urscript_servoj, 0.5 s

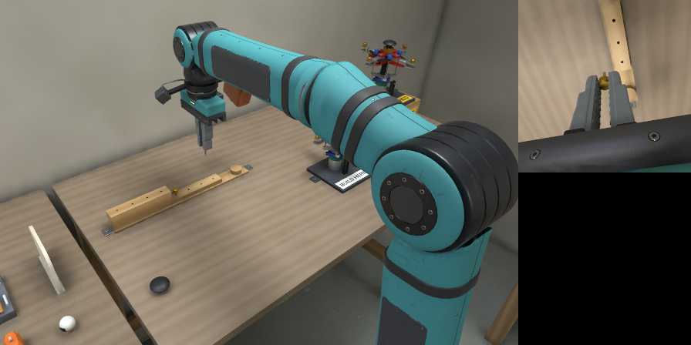R joints 6 2 93 0 84 86, 680 -61 1001, 0 1 -100, 100 -4 0, 10. Camera -1 378 1499, 60 -54 -59, -66 -76 2
servoj([0.1016, 0.0389, 1.6236, 0.0071, 1.4745, 1.5084])
rq_move(231)

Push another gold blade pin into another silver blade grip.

servoj([0.3404, -0.0520, 1.6728, 0.0013, 1.5209, 1.2519])
rq_move(255)
